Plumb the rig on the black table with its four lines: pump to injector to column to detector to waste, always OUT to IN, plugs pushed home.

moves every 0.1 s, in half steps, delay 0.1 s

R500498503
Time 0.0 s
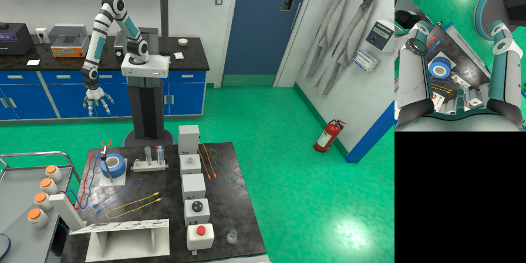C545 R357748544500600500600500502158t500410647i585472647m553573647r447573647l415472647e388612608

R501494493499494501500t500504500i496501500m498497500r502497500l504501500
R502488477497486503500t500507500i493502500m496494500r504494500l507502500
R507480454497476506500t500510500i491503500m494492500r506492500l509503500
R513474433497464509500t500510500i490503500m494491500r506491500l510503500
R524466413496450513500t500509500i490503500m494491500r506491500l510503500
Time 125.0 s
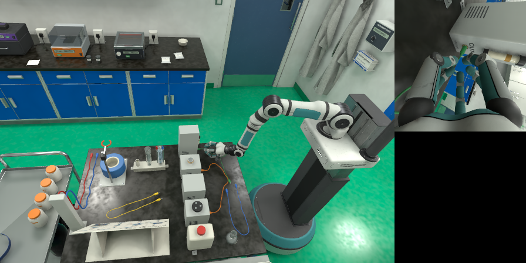C545 R540817523419545539510446584025t500480647i519494647m512516647r488517647l481494647e614689495

R534488461484532496500
R540486442480540498500
R544486423477548498500
R544488409476550499500
R542490402475548501500
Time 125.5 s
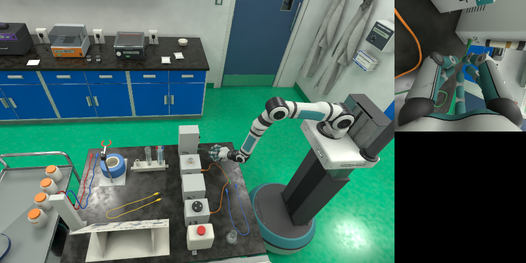C545 R550814509437555555538461584025t500480647i519494647m512516647r488517647l481494647e614680474

R538492401477546504500
R533494400479544505500
R530498400479544505500
R529498399479542508500
R529500399481542509500
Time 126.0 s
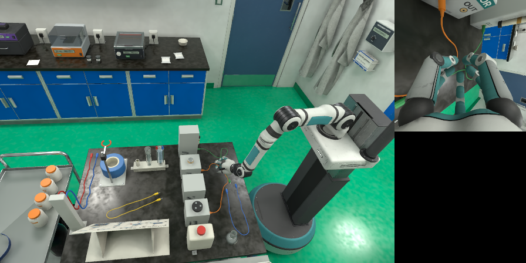C545 R559813482459564564571479567025t500480647i519494647m512516647r488517647l481494647e620677453

R528500400482542511500
R525502400482544513500
R525504400484546515500
R524508404484548518500
R521510410485550519500
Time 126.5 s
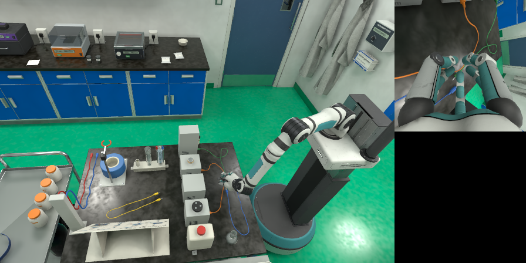C545 R566814455477571567594498535025t500480647i519494647m512516647r488517647l481494647e626683439

R520512423487550520500
R516514436487548520500
R510514457491542519500
R506514476493534516500
R505516491496520510500
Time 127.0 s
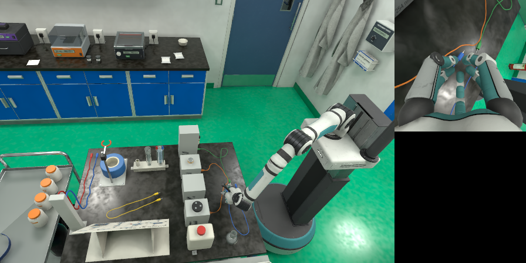C545 R570818437492575566598518492025t500480647i519494647m512516647r488517647l481494647e629694434

R504516498499508504500
R501510501
hold
hold
hold
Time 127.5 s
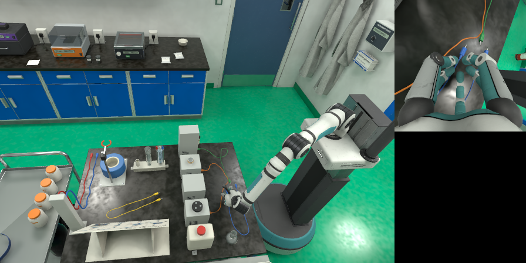C545 R571821436494575566597521485025t500480647i519494647m512516647r488517647l481494647e629697434

R503498503
R503498506
R499498521
R496498540
R495504550500502500500
R496512545
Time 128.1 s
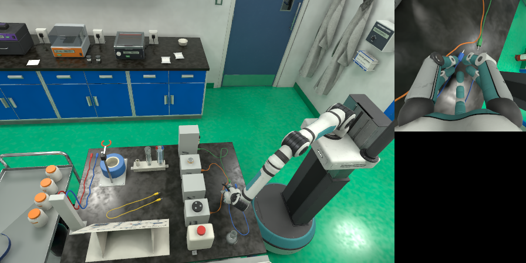C545 R570822443494575565597521485025t500480647i519494647m512516647r488517647l481494647e627695437

R498520534
R501522517
R502518507
R502512504
R502508504
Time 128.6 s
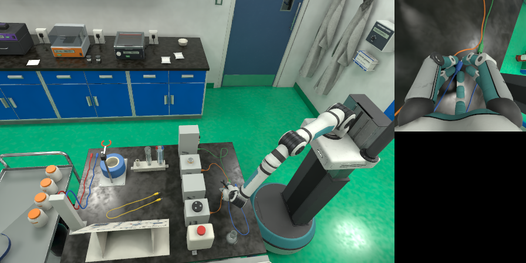C545 R569827447494575566597521485023t500480647i519494647m512516647r490516646l483493646e626699439

Rl497500501
Rr496501502
Rr495501502l495500502
Rr494502503l494500503
Rt500503500i497501500m498497500r497499502l499501502
R503506506t500505500i495502500m497496500r499497502l501502502
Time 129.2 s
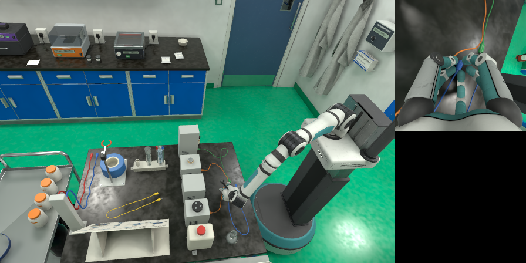C545 R569827447494575565597521485022t500480647i519494647m512516647r491515645l484494645e626699439

R503508506t500505500m496496500r500497501l502502501
R503508506t500505500i495502500m496495500r498499501l502502501
Rt500502500i499500499m499499499r497500501l498501501
R503508506t500503498i495501497m497496497r499496499l501503499
Ri495501497m497496496r500496499l502503498
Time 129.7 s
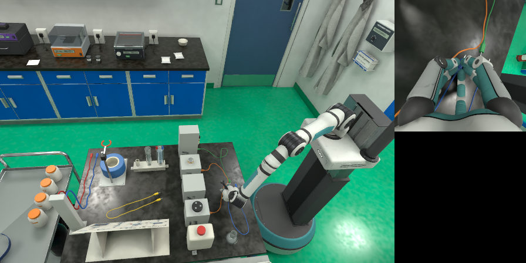C545 R569828447494575565597521485012t500486647i513496646m509511647r495512645l490494645e626700439

Rt500503499m496496498l501503500
Rt500503499r498497500
Rt500504498i497502498m495496497r499496499l502503499
hold
Ri497502499m496496497
hold
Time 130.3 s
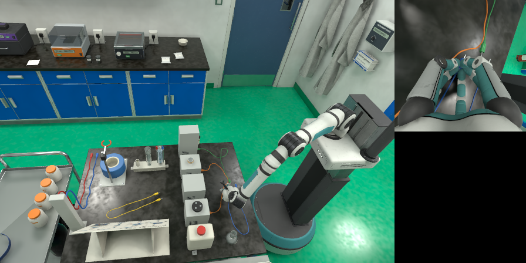C545 R569828447494575566597521485009t500487646i510496645m508509646r496511644l490494644e626700439

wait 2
Rl502503499
R503502503
R506498497
R505494488
R505492477
R505490469
R506488464
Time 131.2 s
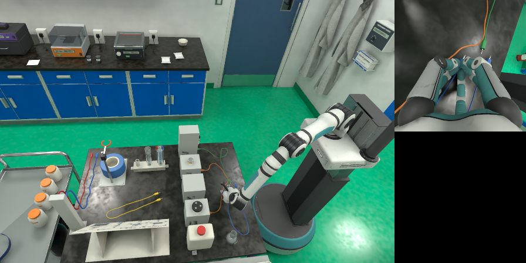C545 R570827442494575566597521485009t500487646i510496645m508509646r495511645l490495645e628701437

R505484472501498501500
R504476484504492507500t500503499
R501468499509484514500
R499466513515474519500
R495470526519464523500
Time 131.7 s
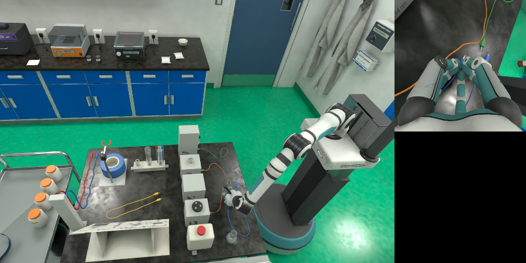C545 R569820439480569569595530498009t500487646i510496645m508509646r495511645l489495645e630694432

R491472539519458523500r501495498
R488476551519454521500i497501498
R484482564518450516500
R480486574515448514500
R477492583512450508500
